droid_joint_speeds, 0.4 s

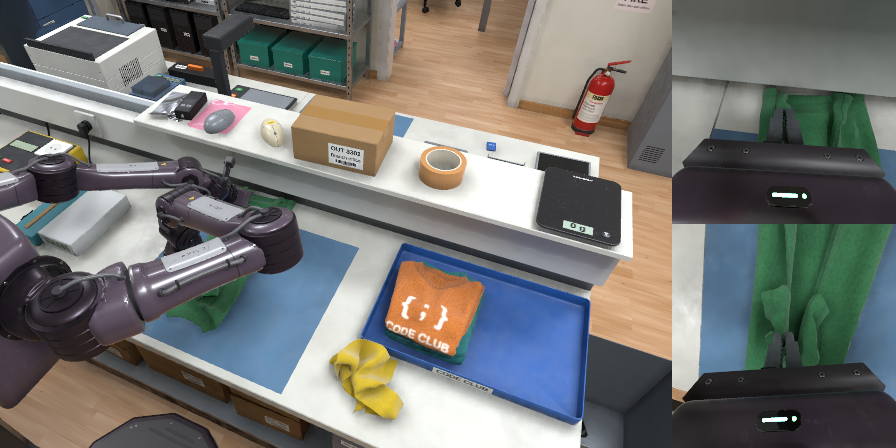R joints 91 40 -109 118 -61 -17 146, 424 -92 56, 20 16 -97, 32 -94 -9, 4. L joints 72 -6 -93 41 -39 -44 119, 721 -43 42, 70 9 -71, 6 -100 -7, 4. Torso joints 780. Base. Camera -108 -712 975, 64 28 -72, 40 -92 -1

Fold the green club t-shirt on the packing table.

[-0.12, 0.05, -0.06, -0.08, 0.14, -0.06, -0.17, 1.00, -0.06, -0.11, -0.04, -0.19, 0.09, 0.03, -0.09, 0.98, 0.000, 0.000, 0.000, 0.000]
